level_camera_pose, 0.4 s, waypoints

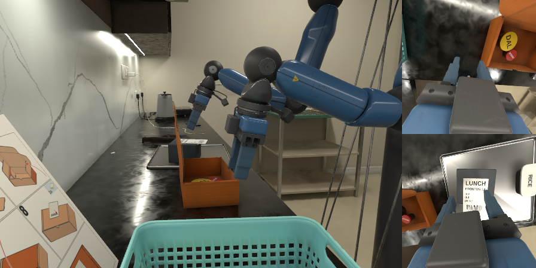R -41 158 1051, -40 91 -2, -5 0 100, 67. L 79 186 579, -20 98 8, -11 -10 99, 44. Base. Camera 1167, 0 18 98, 100 1 0
R490540513460591498495500600067 L520546395480598508489490599044 B500500500

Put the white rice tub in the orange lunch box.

R485546549460592500499500600082
